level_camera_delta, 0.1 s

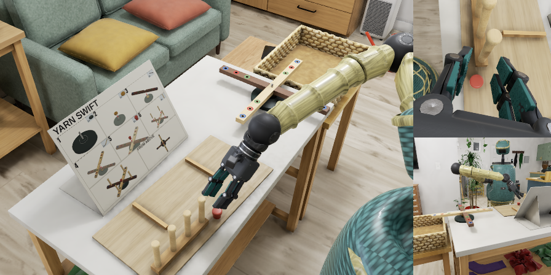R 33 948 769, -54 76 -37, -55 1 83, 42. Base. Camera 1051, 0 68 73, 100 -1 0

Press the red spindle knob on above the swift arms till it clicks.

R500509501 B500500500
